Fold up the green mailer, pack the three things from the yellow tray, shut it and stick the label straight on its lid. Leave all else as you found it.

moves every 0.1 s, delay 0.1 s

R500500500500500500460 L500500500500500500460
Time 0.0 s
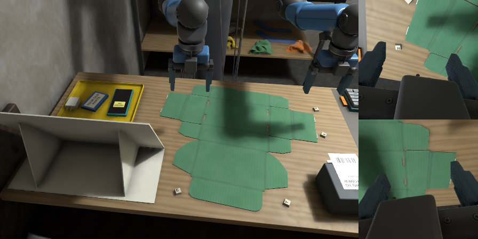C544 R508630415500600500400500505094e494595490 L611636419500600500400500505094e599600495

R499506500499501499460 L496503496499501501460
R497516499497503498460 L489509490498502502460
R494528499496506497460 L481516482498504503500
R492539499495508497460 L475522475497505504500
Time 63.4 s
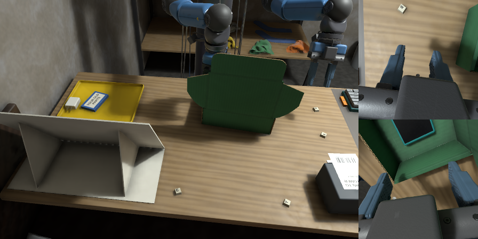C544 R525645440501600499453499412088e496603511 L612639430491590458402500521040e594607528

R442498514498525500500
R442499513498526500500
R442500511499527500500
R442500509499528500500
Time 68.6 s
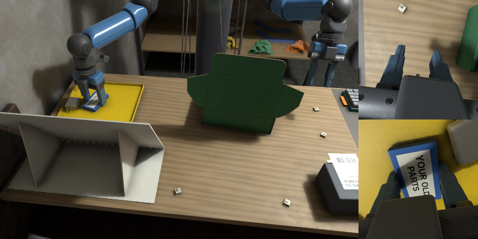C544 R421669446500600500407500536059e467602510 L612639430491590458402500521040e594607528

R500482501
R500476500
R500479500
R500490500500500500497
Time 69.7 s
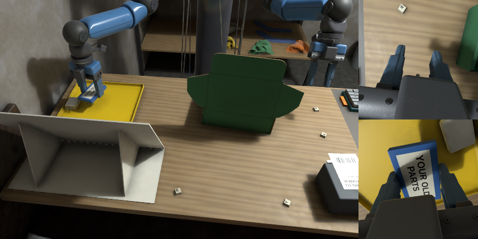C544 R421660446500600500407500536059e468602511 L612639430491590458402500521040e594607528

R513481499
R527476500500499500500
R540476502
R550481503500499500500
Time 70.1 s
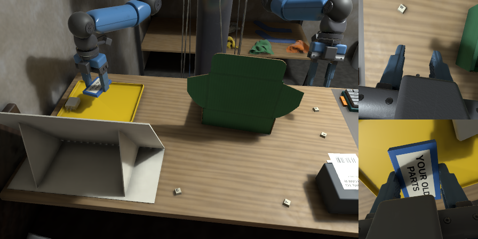C544 R429651445500600500406500535059e470603512 L612639430491590458402500521040e594607528

R555487504
R557491503500499499500
R558493502500498499500
R558496501
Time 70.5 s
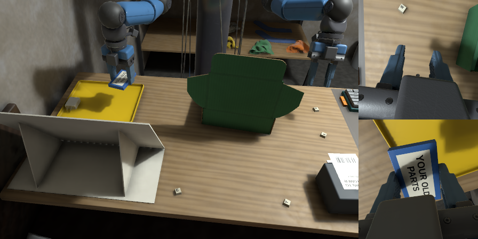C544 R456645447499600499406500533059e481606521 L612639430491590458402500521040e594607528

R559497500500498500500
R559498498500497500500
R559499497500497499500
R559499496
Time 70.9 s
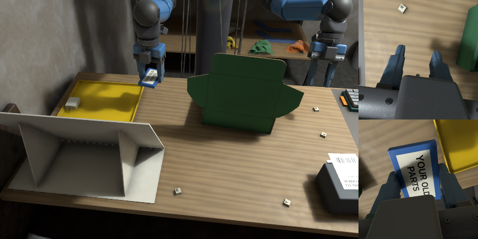C544 R482644447499600499405499530059e485607524 L612639430491590458402500521040e594607528

R558500494500498499500
R558500491500498499500
R558500490500498499500 L500500500501500500500
R558500488500498499500
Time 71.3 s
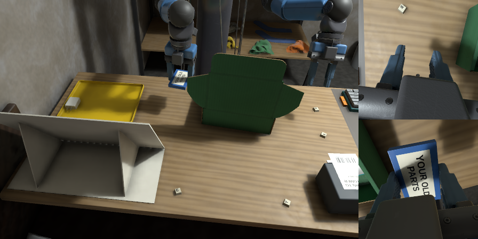C544 R507644444499600499404500527059e489606520 L612639430491591459402500521040e594607527

R557500487501498499500
R557501486500498499500
R556502485500498500500
R554503485500498500500
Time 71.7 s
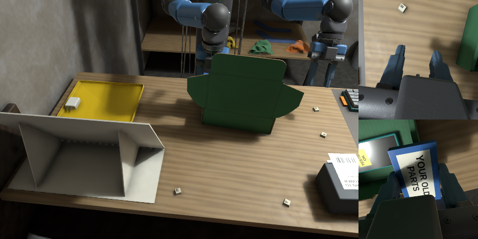C544 R532645438499600500403499524059e498603509 L612639430491591459402500521040e594607527

R553504484
R552506483500499499500
R549509482
R538517485499499499500
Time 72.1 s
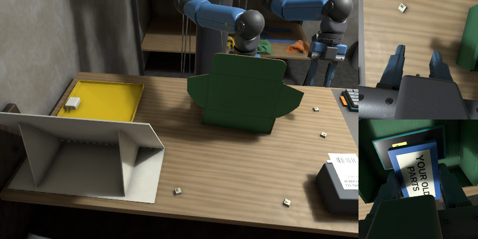C544 R554648432499600500403499523059e510596498 L612639430491591459402500521040e594607527

R526527489
R513534493
R504534496
R500528498
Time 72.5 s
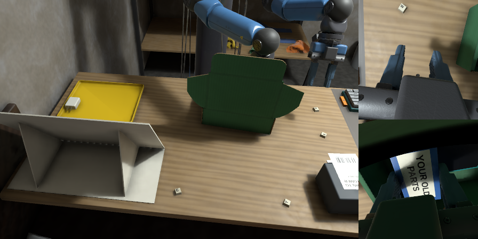C544 R561661429499600500402499522059e515591493 L612639430491591459402500521040e594607527

R499519499
R499511499
R500506499
hold
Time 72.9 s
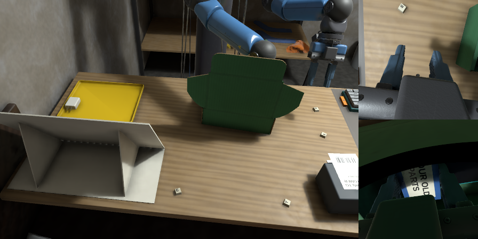C544 R561667428500600499402500522059e516590492 L612639430491591459402500521040e594607527

R500500500
hold
hold
R500500501500500500516
hold
R500500500
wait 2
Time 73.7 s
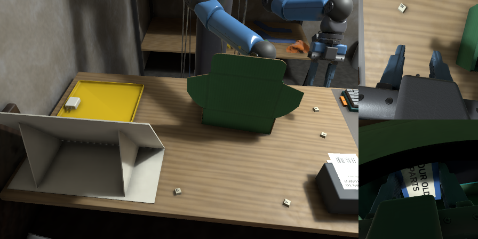C544 R561667428500600500402500522072e516590492 L612639430491591459402500521040e594607527

hold
R500495501
R500486501
R500474502
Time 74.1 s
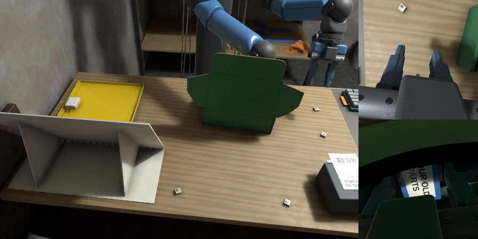C544 R561666428500600499402500522075e515591493 L612639430491591459402500521040e594607527

R499463503
R491461506
R478466510
R464476513501499500500
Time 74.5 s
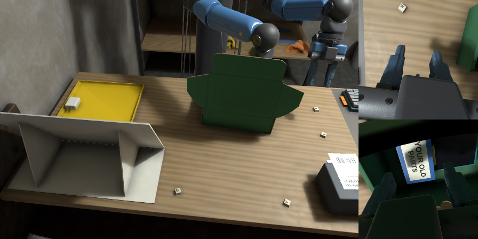C544 R558651430500600499402500522075e511595497 L612639430491591459402500521040e594607527

R452486515
R445494515500499501500
R443497515499499501500
R443497514499499501500
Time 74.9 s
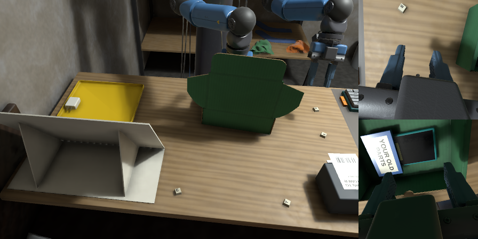C544 R538645436500600499402500521075e499602508 L612639430491591459402500521040e594607527

R443498512499499501500
R442499510499498501500
R442500510499498501500
R442500510498498501500
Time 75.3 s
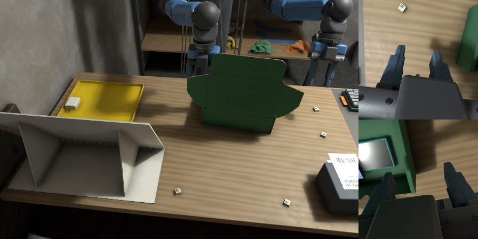C544 R513644441500600497402501518075e490606518 L612639430491591459402500521040e594607527

R442500509
R442500508499499501500
R442500506499498501500
R442500505500498500500
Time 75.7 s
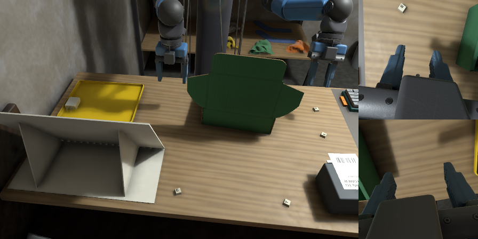C544 R491644444500600495401501517075e486607524 L612639430491591459402500521040e594607527

R441500504501498500500
R441500503501498501500
R441500501501498501500
R441501501502499501500
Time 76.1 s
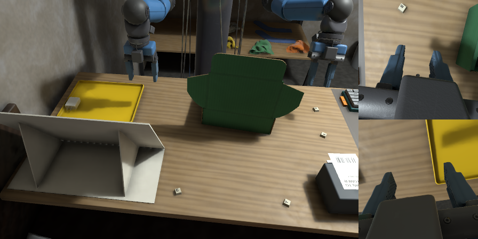C544 R462643446501600495401501513075e481606522 L612639430491591459402500521040e594607527

R441502500502499501500
R442503499502498501500
R443506498502498501500
R444509498502499501500
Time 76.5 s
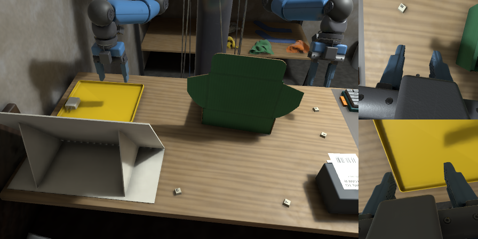C544 R437645445501600498401501511075e473604514 L612639430491591459402500521040e594607527

R446513497
R448516495
R449519494500499501500
R455518495
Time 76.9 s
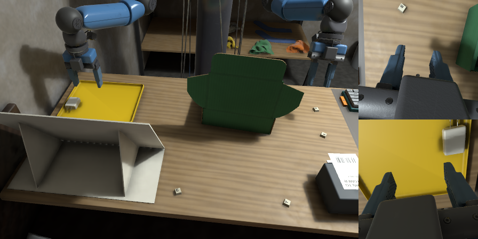C544 R417650444501600499401501510075e465601508 L612639430491591459402500521040e594607527

R466515496
R478510497
hold
R498500500
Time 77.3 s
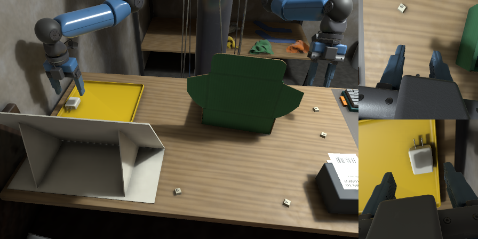C544 R402656442500600500400500509075e455596502 L612639430491591459402500521040e594607527

hold
hold
R500508500500500500476
R500516500
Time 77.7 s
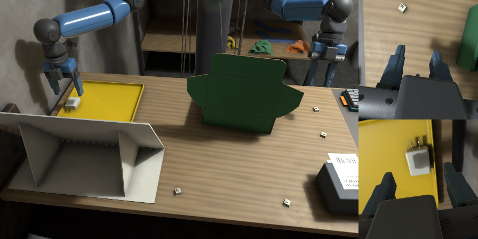C544 R401657442500600499400500509075e455595501 L612639430491591459402500521040e594607527

R500519499501500500500
R501518499
R501514500
R501509501
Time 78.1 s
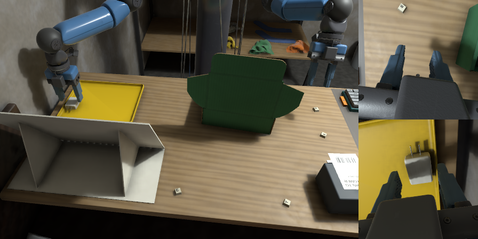C544 R402665442500600501400500509051e454595500 L612639430491591459402500521040e594607527

R503504500
R506502500
R507501499
R506501499
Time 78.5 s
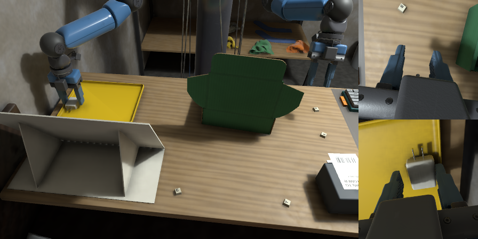C544 R403667442500600500400500509051e455595501 L612639430491591459402500521040e594607527

R505502500
R503505500
R502505500
R501504500
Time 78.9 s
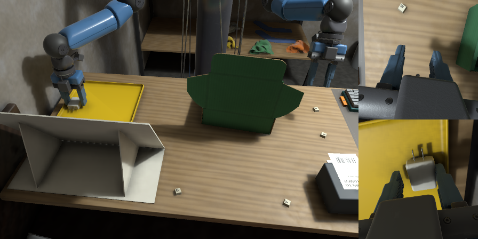C544 R405668441500600501400500509051e456596501 L612639430491591459402500521040e594607527

R500502500
hold
hold
R500500500500500500497
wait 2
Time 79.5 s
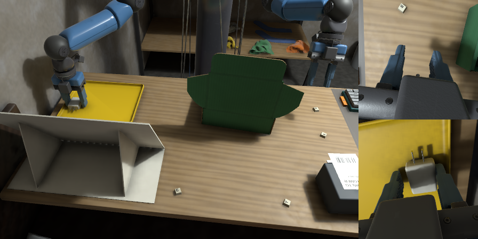C544 R405669441500600500400500509051e456596501 L612639430491591459402500521040e594607527

hold
R500499500500500500497
R500499500500500500497
hold
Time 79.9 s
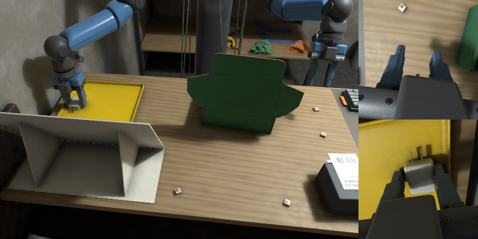C544 R405669441500600500400500509045e456596501 L612639430491591459402500521040e594607527

R500500501500500500497
hold
R500500500500500500497
hold
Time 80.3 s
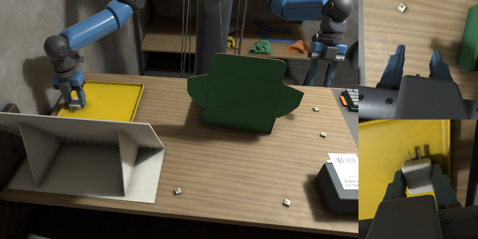C544 R405669441500600500400500509040e456596501 L612639430491591459402500521040e594607527

R500500500500500500497
hold
R500500500500500500497
hold
R500498500
R500496500500500500497
R500491500
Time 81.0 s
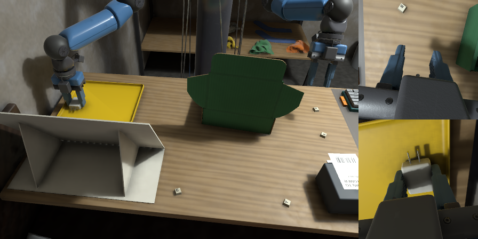C544 R405668441500600501400500509039e456596501 L612639430491591459402500521040e594607527

R500484500
R501478501
R501476501
R500484500
